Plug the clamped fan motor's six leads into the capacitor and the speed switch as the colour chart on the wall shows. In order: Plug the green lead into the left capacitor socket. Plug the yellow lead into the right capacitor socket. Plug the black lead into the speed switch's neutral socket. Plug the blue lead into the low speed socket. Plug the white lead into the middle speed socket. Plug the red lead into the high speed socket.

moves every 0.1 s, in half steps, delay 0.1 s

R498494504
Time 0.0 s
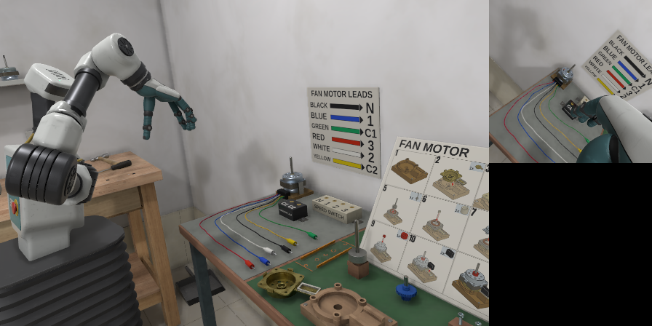C516 R447539488500600500574500567096t515488623i521606624m504606625r487607622l472604602e405540413

Rm500498500
Ri498500500m500481499r500489501l500498501
Ri496500500m500456485r500458494l502476507
Ri495500500m502444462r502436467l506446496
Rm502457456r503448447l507438468
Ri498500500m502481468r502477454l504461454
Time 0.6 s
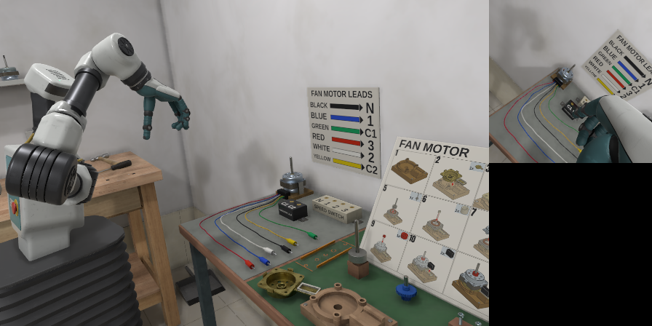C516 R447539488500600500574500567076t515488623i517605624m505553601r488551604l476564606e405540413

Rr501496475l502488462
Rm500499494r500500493l500501483
Rm500500495r500500498
R496492503r500500498e509504500
R495484502l501500499e509496500
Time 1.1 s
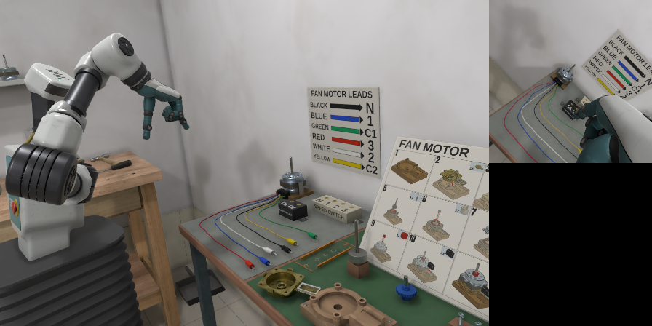C516 R447539488500600500574500567072t515488623i516605624m506543576r490540568l478539561e405540413

R495472502e508484497
R495460502501500498500e509472495
R495452502e503458495
R496444505e483438494
R497438505e464418496
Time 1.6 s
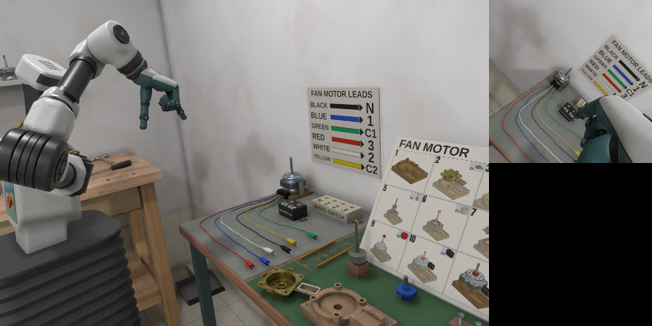C516 R446531487501600501574499567072t515488623i516605624m506544574r490540566l479539560e403532412

R497442505e479430497
R497452505e504456495
R500454504e510462494
R500452504e503454495
R500450504e500452496
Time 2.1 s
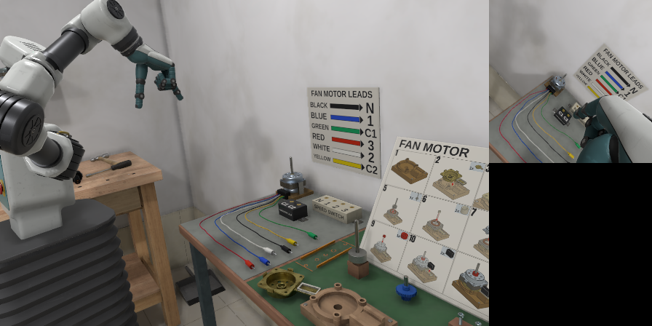C516 R446518487501600501574499567072t515488623i516605624m506544574r490540566l479539560e396514411

R497454505e507458494
R499456506e513464495
R499454506e509460495
R499452506e502452496
R499454506e506458496
